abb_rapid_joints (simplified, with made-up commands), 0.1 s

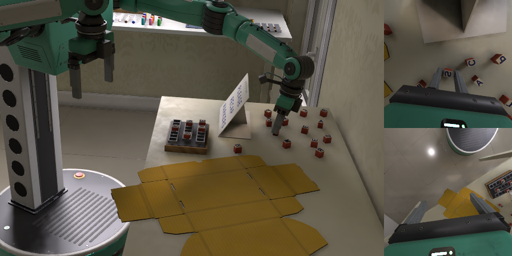R joints 127 69 -109 119 -71 98 -131, 459 -352 274, 0 0 -100, 0 100 0, 110. L joints 84 12 -96 38 99 -88 31, 770 164 26, -17 -6 -98, -11 99 -4, 31. Torso joints 535. Base. Camera 1163 -1231 754, -39 79 -47, 88 47 6
T_ROB_R: MoveAbsJ [127.2,68.9,-108.7,119.2,-70.9,97.8,-130.5], v10, fine, tool0;
T_ROB_R: g_MoveTo 110.0;
T_ROB_L: MoveAbsJ [84.1,12.4,-96.2,37.9,99.4,-87.9,30.9], v10, fine, tool0;
T_ROB_L: g_MoveTo 30.8;
Set_torso [535.1];
Set_base [0.0,0.0,0.0];

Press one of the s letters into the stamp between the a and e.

T_ROB_L: MoveAbsJ [84.0,12.6,-96.2,38.3,99.3,-87.7,31.0], v30, fine, tool0;
